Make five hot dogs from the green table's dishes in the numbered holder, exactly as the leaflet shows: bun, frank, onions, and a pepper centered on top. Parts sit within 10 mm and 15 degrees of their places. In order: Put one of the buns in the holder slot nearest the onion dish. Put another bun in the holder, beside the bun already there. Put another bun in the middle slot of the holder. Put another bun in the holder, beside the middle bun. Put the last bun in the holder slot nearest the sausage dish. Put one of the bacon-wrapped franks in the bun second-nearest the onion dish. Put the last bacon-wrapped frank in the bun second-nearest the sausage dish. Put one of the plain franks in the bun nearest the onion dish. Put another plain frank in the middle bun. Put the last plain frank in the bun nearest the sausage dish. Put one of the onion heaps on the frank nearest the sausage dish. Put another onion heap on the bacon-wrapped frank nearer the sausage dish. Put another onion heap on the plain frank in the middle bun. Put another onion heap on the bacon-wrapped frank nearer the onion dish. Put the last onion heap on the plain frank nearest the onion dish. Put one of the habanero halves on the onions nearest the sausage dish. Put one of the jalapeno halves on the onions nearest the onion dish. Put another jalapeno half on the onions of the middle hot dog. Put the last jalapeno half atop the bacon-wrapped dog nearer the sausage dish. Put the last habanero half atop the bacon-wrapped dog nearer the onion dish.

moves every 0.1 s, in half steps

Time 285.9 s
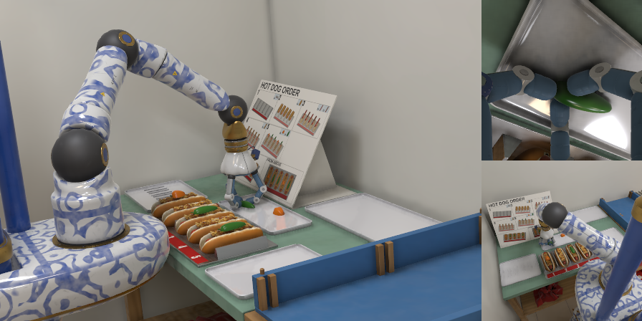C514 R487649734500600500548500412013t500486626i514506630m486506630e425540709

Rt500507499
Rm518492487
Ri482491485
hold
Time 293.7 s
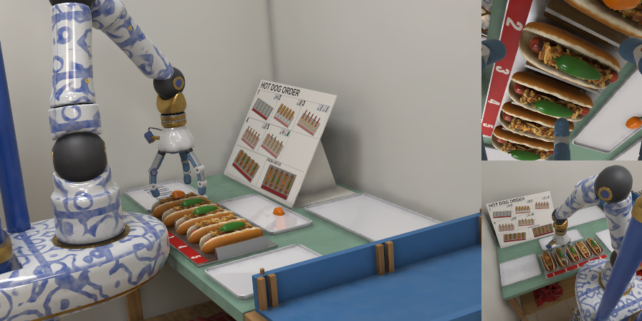C514 R452624708500600500594500534124t500431649i561535649m439535649e412504665

Rt500487498i510506498m490506498
hold
Rt500496499
hold
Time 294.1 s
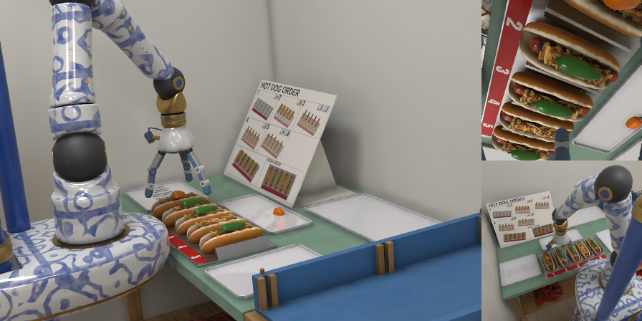C514 R452624708500600500594500534142t500418647i571541647m429541647e412504665

hold
R510500498500506500500t500509500i495497500m504497500
R523502495500514500500t500513500i490494500m509495500
R545504492500524500500t500512500i490494500m510494500
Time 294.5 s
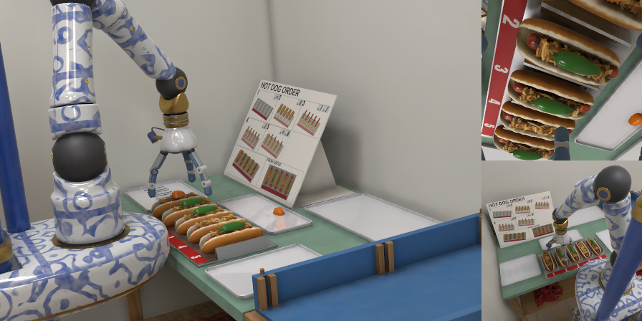C514 R454625707500600500595500530136t500425647i566538647m434538647e413505667

R563504488500534500500t500509500i491495500m509495500
R578506484500544498500t500506500i491495499m509495499
R588508482500550498500t500505500i491495500m509495500
R593508485500554498500t500505500i490494500m509495500
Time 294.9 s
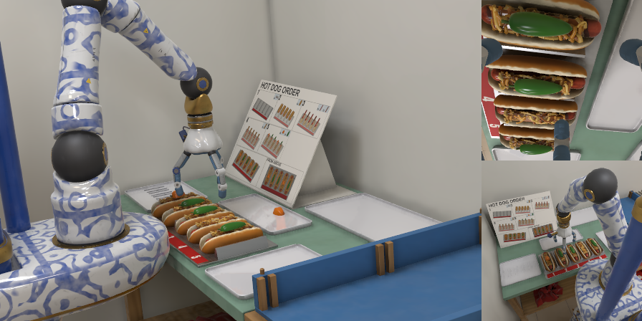C514 R470626704500600500600500499111t500435647i554531647m445532647e418509675

R590506492500554498500t500506500i489494500m510494500
R587506503502554498500t500507500i490494500m510494500
R583508514502554498500t500508500i490494500m510494500e538544557
R580508525500556498500t500508500i490494500m510494500
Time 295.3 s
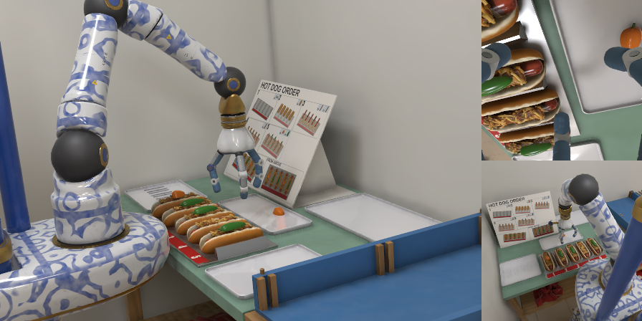C514 R489628705500600500591500459088t500443647i543525647m456525647e427517686

R574508535500556498500t500508500i490494500m510494500
R567508534502552498500t500508500i489494500m511494500
R558506528502544498500t500509500i489494500m511494500
R539504520502530498500t500512500i489494500m511494500
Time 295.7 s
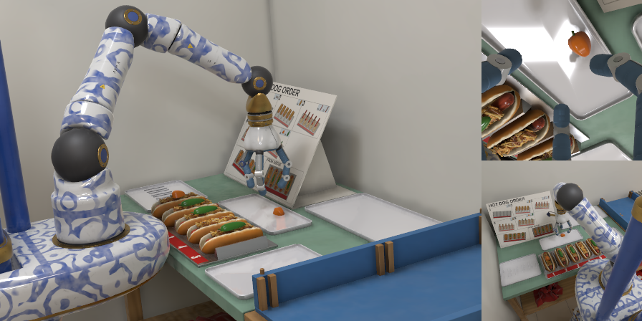C514 R504630711499600499569500428063t500453647i531518647m468518647e435528696

R523502513502518498500t500512500i491495500m510494500
R512500506502510498500t500512500i495497500m505497500
Rt500512500i497498500m504498500
Rt500504500i498499499m502499499
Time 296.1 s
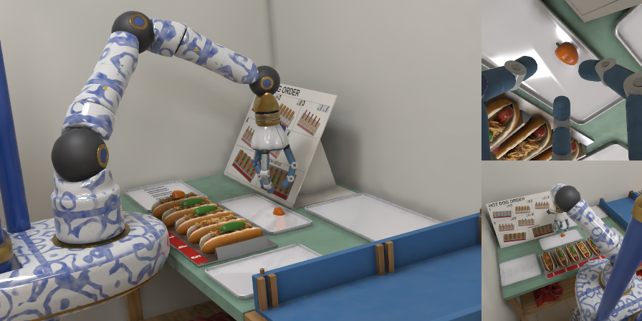C514 R507630713500600499562500421041t500468647i523513647m477513647e437530698

Rt500505498i491494496m510494496
Rt500503500i499499500m501499500
R500508500500502500500t500504499i497498499m503498499
R500518498500506500500t500510497i491495496m509495496
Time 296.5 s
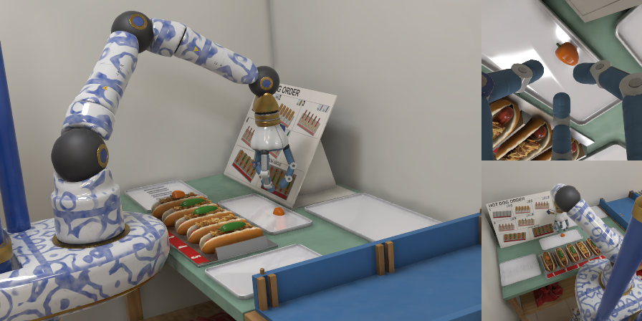C514 R507631713500600500562500421031t500473646i519511646m481511646e437530698

R501530494500510500500t500502500i503502501m497502501
R500540492500514500500t500503499i498499499m502499499
R500544492502514500500t500497502i507504503m493504503
R501542494502510500500
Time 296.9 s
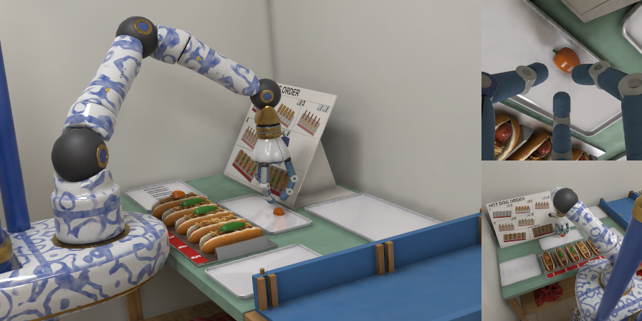C514 R507639712500600500554500416025t500477645i517510645m483510645e439534700

R501532496e507520513
R500524498500502500500e503516512
R500514500
R500508500
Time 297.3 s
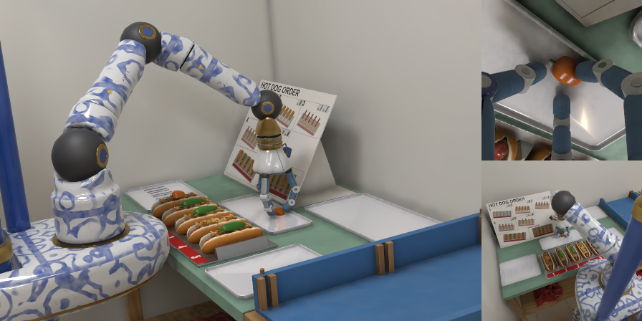C514 R507644711500600500552500415032t500475646i521512646m479512646e440537702

R500504500
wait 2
R500500500
R500502500t500502500i499499500m502499500
Rt500504500i496498500m504498500
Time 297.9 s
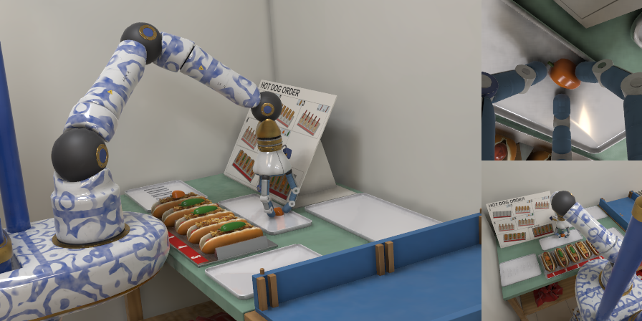C514 R507645711500600500552500415031t500476646i520511646m480512646e440537702

hold
Rt500504500i496498500m504498500
Rt500504500i496498500m504498500
Rt500504500i496498500m504498500
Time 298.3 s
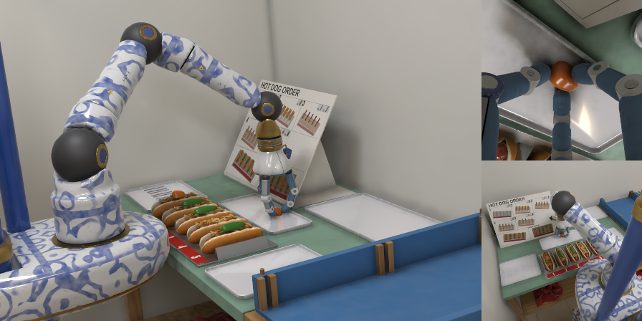C514 R507645711500600500552500415022t500480647i516510647m484509647e440537702

Rt500499500i501500500m504498500
Rm504497500
Rt500501500i499499500m501499500
Rt500506498i493496497m504498497
Rt500510497i488493495m509495495
Rt500511496i486492493m512493493
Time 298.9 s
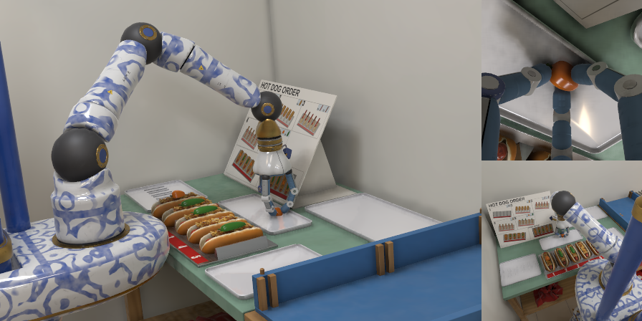C514 R507645711500600500552500415019t500481646i516509646m487507646e440537702

Rt500510496
hold
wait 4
R496502499
R493502495
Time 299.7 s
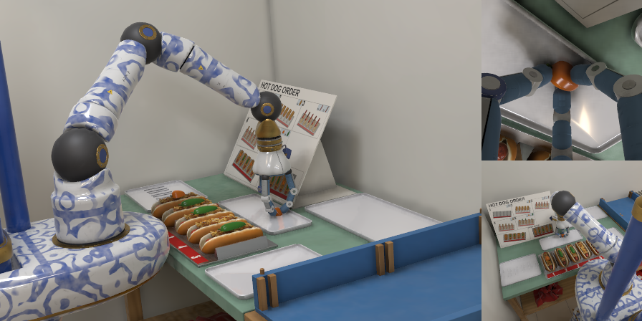C514 R507645711500600500552500415018t500482646i515509646m488507646e440537702

R487502495
R482502494
R484502493
R490502494t500507497i490495495m508495495
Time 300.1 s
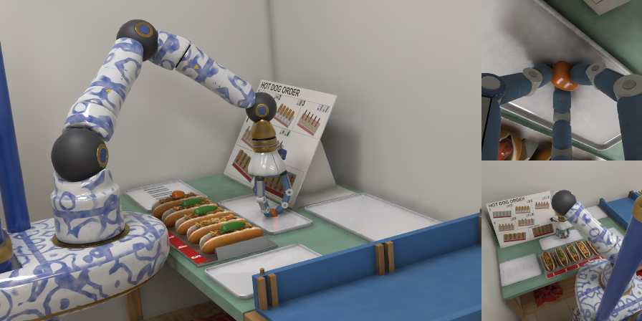C514 R504645710500600500552500415018t500482646i515509646m488507646e438535701

R495502497t500502499i497498499m503498499
Rt500499500i501500500m499500500
Ri501500500m499501500
Rt500498500i501501500m498501500
Rt500497500i502501500m498501500
Rt500493500i505503500m493504500
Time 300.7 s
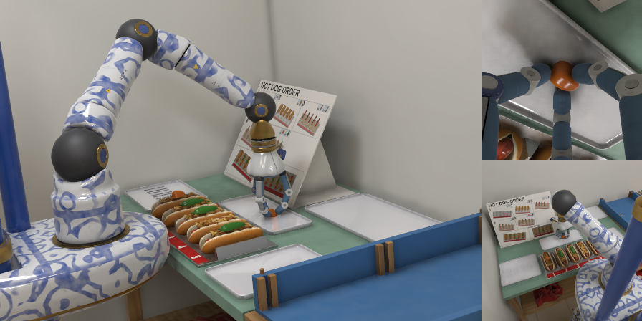C514 R504645710500600500552500415021t500480646i517510647m486508646e438535701

Rt500491500i508504500m491505500
Rt500490500i508505500
Rt500492501i507504501
Rt500493501i506503501m497502501
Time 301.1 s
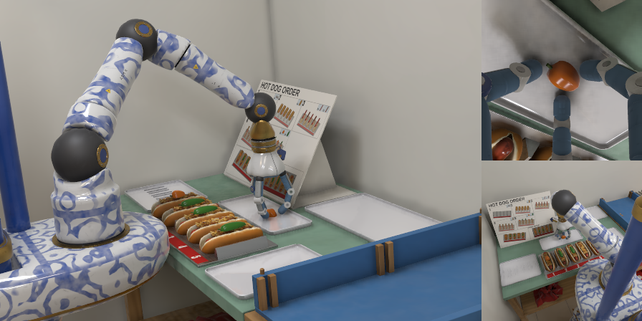C514 R504645710500600500552500415039t500470646i524514646m478513646e438535701

R500498500t500498501i503501501
R500494500t500501500i498498499m501499499
R500488500t500507498i491495497m506496497
R500484500t500509497i487493496m510494496
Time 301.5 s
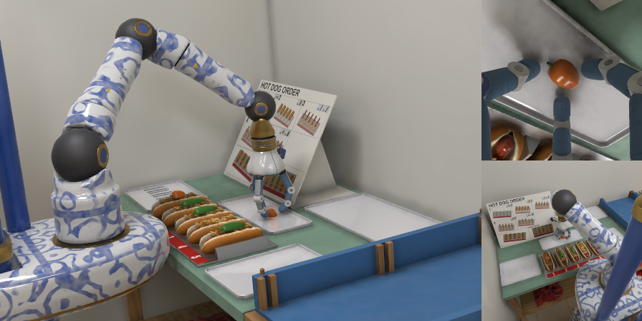C514 R504644710500600500552500415039t500470646i524513646m478513645e437534701

R500488500t500501501i502501501m497502501
hold
Rt500496502
Rm496502501
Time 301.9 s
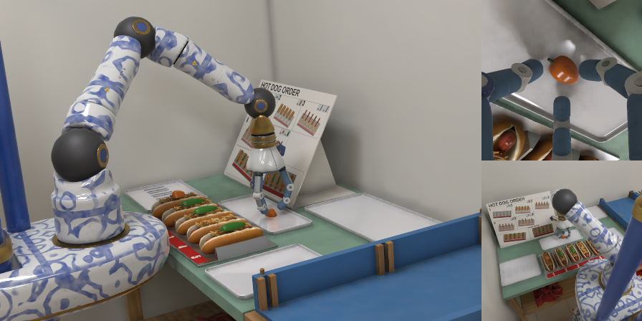C514 R504642710500600500552500415039t500472647i524514646m477514646e437533700

Rt500498500i502502500m497501500
R500500500500504500500i501501500m498501500
R500500502500510500500
R500504502500516500500
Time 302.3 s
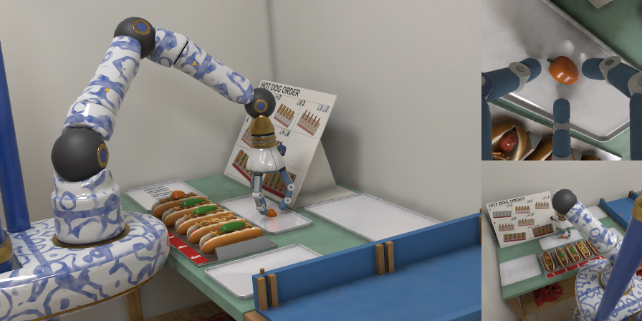C514 R504642710500600500549500413044t500470647i526515647m474515646e437534701

R502508502500518500500
R502512502500516500500
R500512502500512500500
R500510502
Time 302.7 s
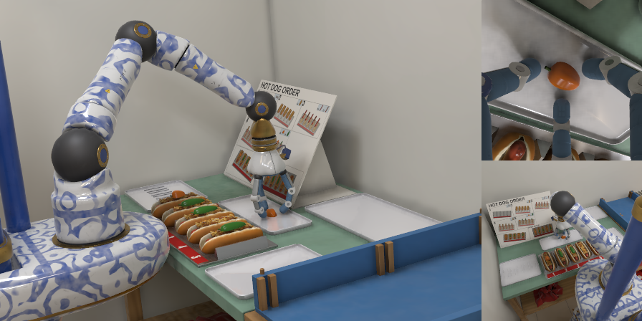C514 R504645710500600500539500408044t500470647i526515647m474515646e437536702

R500506500
hold
R500504500
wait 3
Rt500502500i498499500m502499500
R500502500t500505500i496498500m504498500
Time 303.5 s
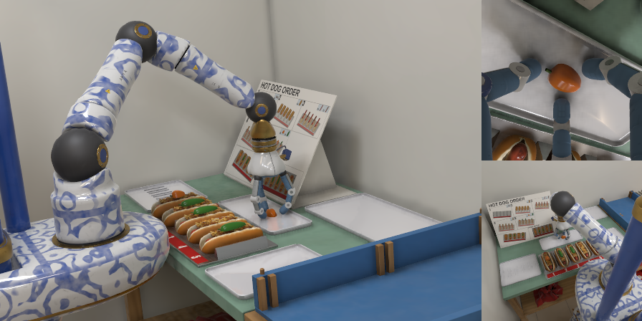C514 R504645710500600500538500408043t500470646i525515646m474515646e437536702

hold
Rt500505500i496498500m504498500
Rt500505500i496498500m504498500
Ri496498500m504498500
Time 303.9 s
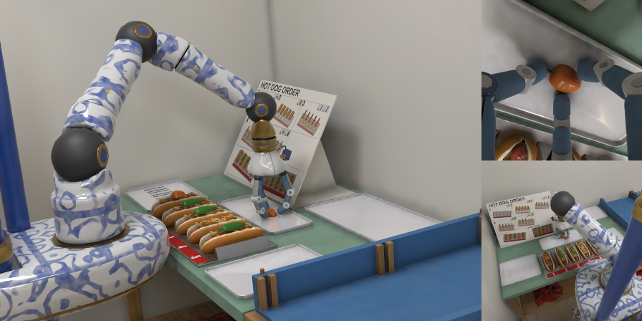C514 R504645710500600500538500408032t500477646i521512646m479512646e437536702

Rt500505500i496497500m504498500
Rt500505500i496497500m504498500
Ri496497500m504498500
Rt500504500i496498500m504498500
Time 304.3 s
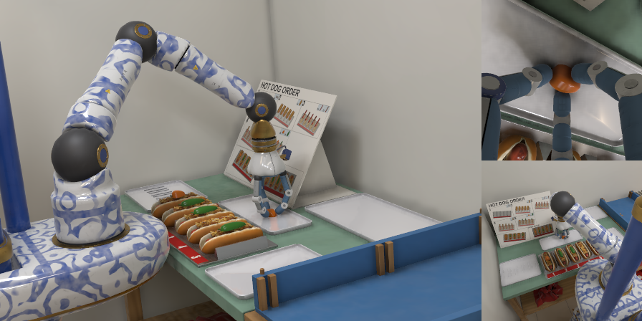C514 R504645710500600500538500408023t500481646i517509647m483510646e437536702

Rt500504500i496498500m504497500
Rt500500501i499500500m501499500
Rt500503499i495497498m504497498
Rt500505497i492496496m507496496
Ri493496496
Rt500506498i492496497m507496497
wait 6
R500500498
R500494498500498500500
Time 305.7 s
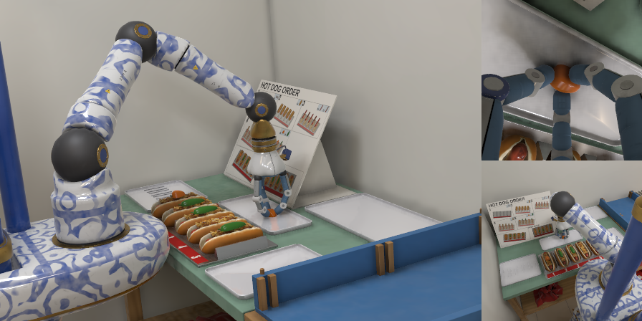C514 R504645710500600500538500408018t500484647i514508647m485509646e437536702

R502484498500492500500
R502474498500486500500
R503470495500474500500
R504474491500462500500
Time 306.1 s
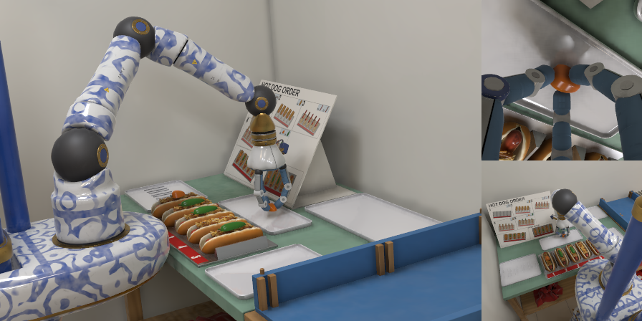C514 R504640710500600500548500412018t500484647i514508647m485509646e437533700

R507482484498454500500
R508492482498448500500e511488485
R508498482500446502500e515490484
R508500482500446502500
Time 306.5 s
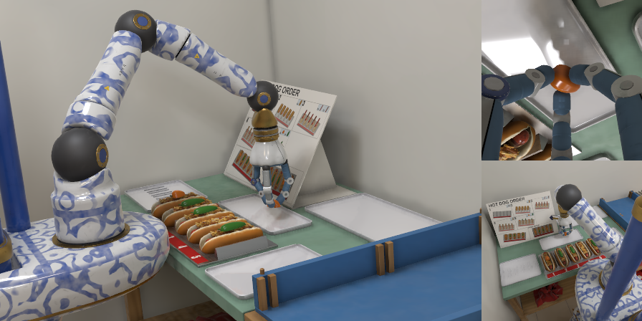C514 R506638706500600500577500436018t500484647i514508647m485509646e439530696

R510500479500446500500i493495496m508497497
R510500479500446500500
R508500480498446500500
R508500482498446500500
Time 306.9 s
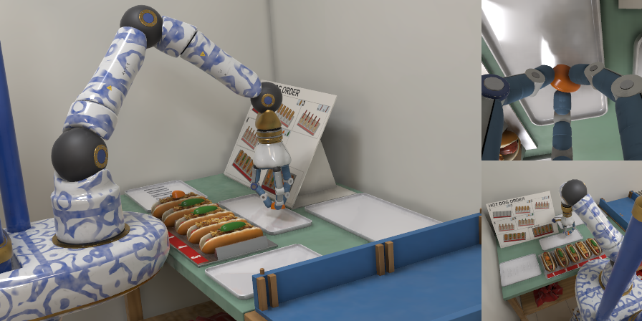C514 R508638702500600500596500472017t500484647i515508647m486509647e443527691

R506498482500446502500
R504494481500448502500
R497482478500456500500
R484470477500464500500
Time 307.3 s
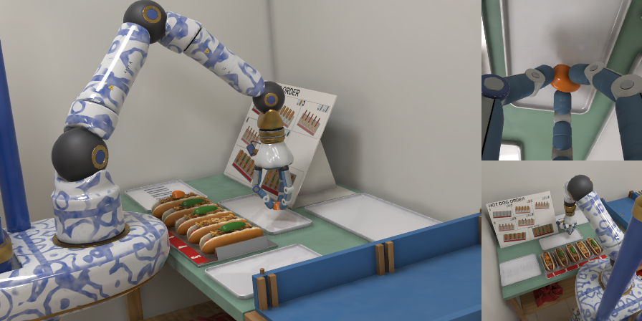C514 R509636698500600500599500510017t500484647i515508647m486509647e445523686

R465460471500472500500
R447456467500478500500
R431462460498480502500e447452455
R420474455498480502500e443454449
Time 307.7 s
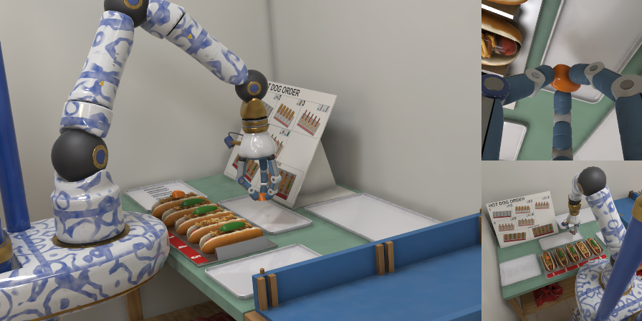C514 R498628691501600501596499529017t500484647i515508647m486509647e436513676

R413482452498478502500i491496496m506496497
R408486449498476502500
R416490454498478502500
R428492461498482502500
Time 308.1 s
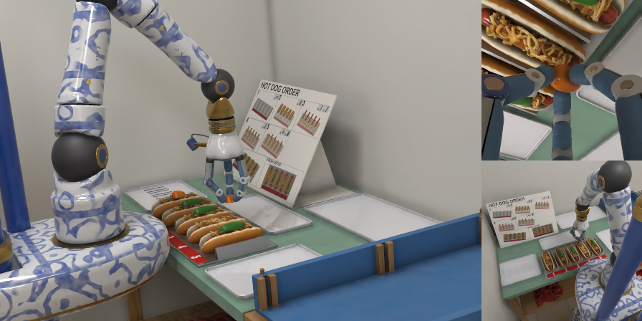C514 R480624681501600501589499545017t500484647i515508647m486509647e425504661

R448494471498488502500
R469496482498494502500
R486498493
R495500497
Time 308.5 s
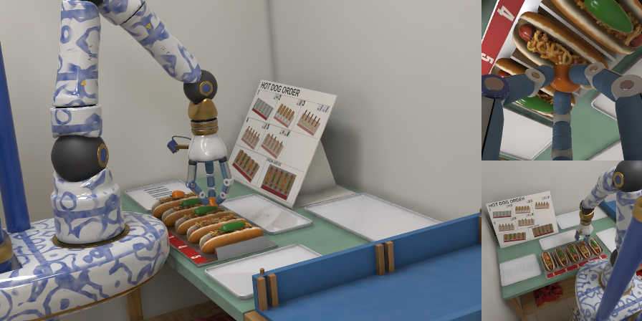C514 R472623676500600500586500551017t500484647i515508647m486509647e421502652

R498500498500500500500
R500500500
hold
hold
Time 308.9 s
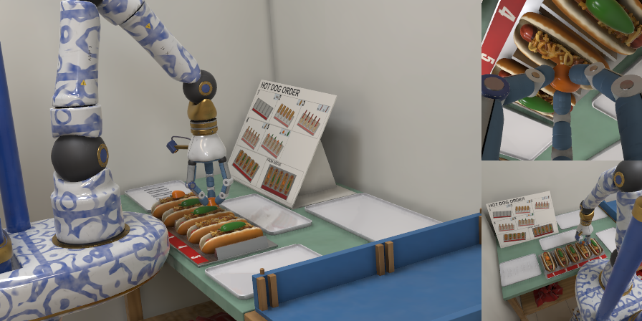C514 R472623676500600500586500551017t500484647i515508647m486509647e421502652

R500506502
R502514502
R504526501498498500500
R504532501
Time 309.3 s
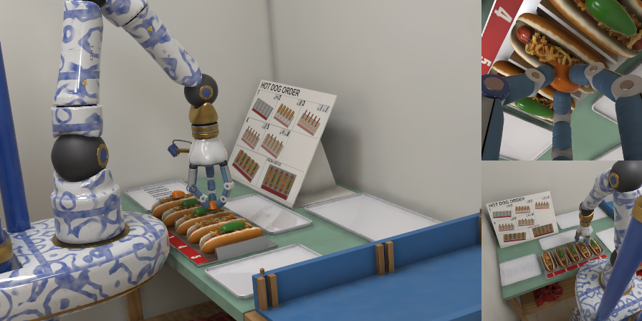C514 R472626676500600500586500551017t500484647i515508647m486509647e423503656

R503534503
R502530502
R502520500
R500510500t500504498i494497497m505497498
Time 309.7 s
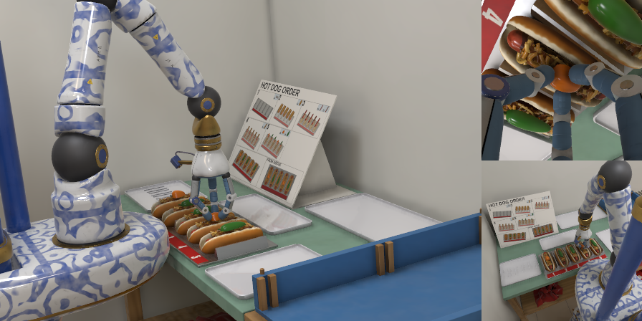C514 R473633677499600499586501551017t500484647i515508647m485509647e427505663

Rt500502499i498499499m502499499
Rt500499500i501500500m500501500
R500502500t500499500i501501500m499501500
Rt500498500i502501500m498501500
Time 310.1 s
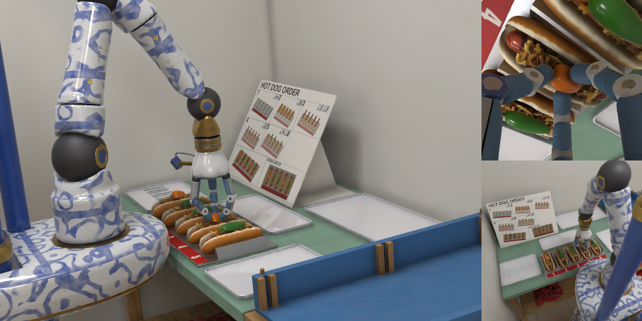C514 R473633677500600499586500551020t500482647i516509647m485509647e427505663

Rt500497500i502502500m497501500
Rt500494500i505503500m494503500
Rt500491500i506504500m492504500
Rt500491500i504503500m492505500
Rt500493500
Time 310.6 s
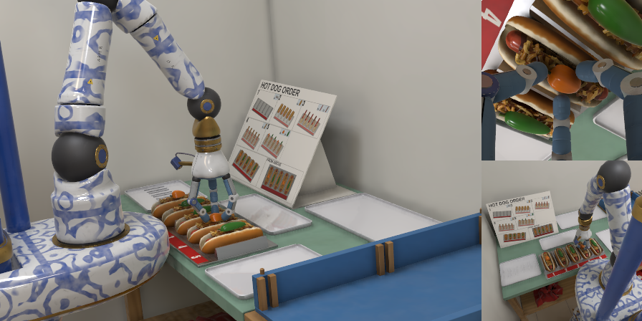C514 R473633677500600499586501551034t500475646i521512647m478513646e427505663

Rm500500501
Rt500497501
R500498500m503498500
Rt500499501
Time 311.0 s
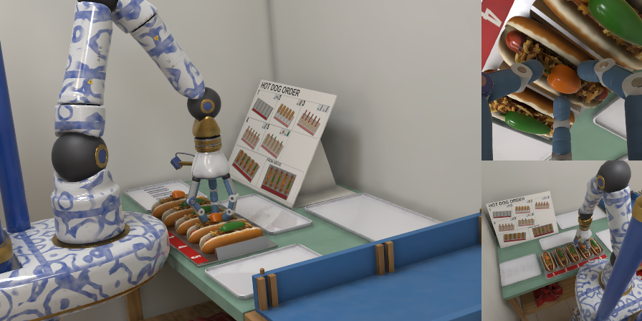C514 R473633677500600499586501551037t500472646i522513647m477513647e427505663

R500498500t500501501
Rt500503500
Rt500503500
Rt500503500
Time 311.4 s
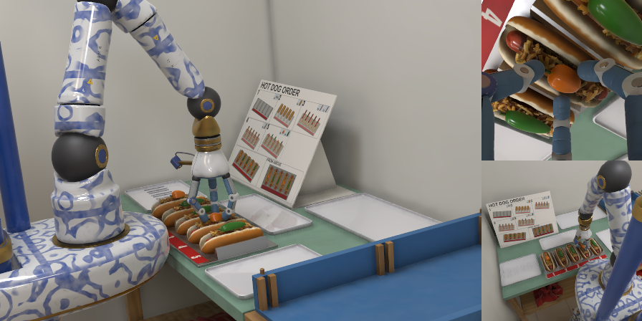C514 R473633677500600499586501551035t500474647i522513647m478512647e427505663

R500492500t500502500
R500484498
R501470496
R503460493t500498500i502501500m498501500
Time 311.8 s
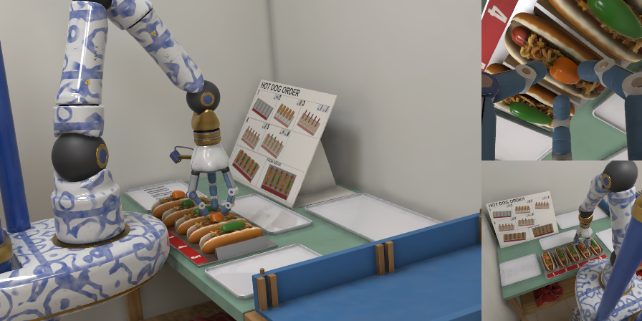C514 R473628676500600500586500552034t500475647i522513647m478512647e425504659

R511452483t500492500i507504500m493504500
R519450467t500487500i511506500m489507500
R529456446t500483500i515508500m485509500
R535462430t500482500i516509500m484509500
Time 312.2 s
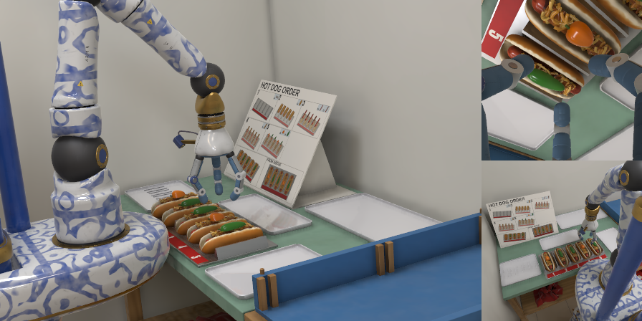C514 R477618668500600500586500552062t500460647i534519647m466520647e421501648

R542464423t500484500i515508500m485508500
R545464418
R546466414
R546466414
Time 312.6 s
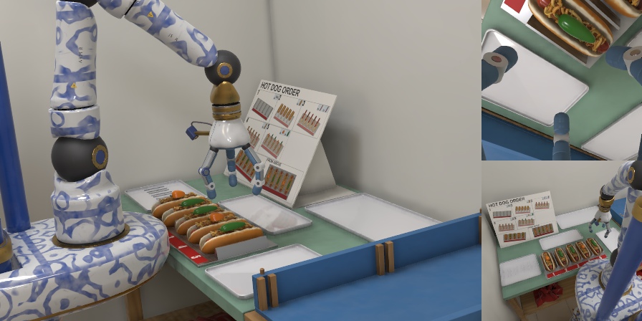C514 R487611650500600500586500552089t500447647i546526647m455526647e421501642

R546466416
R546466416
R542470425e529506526
R537474436
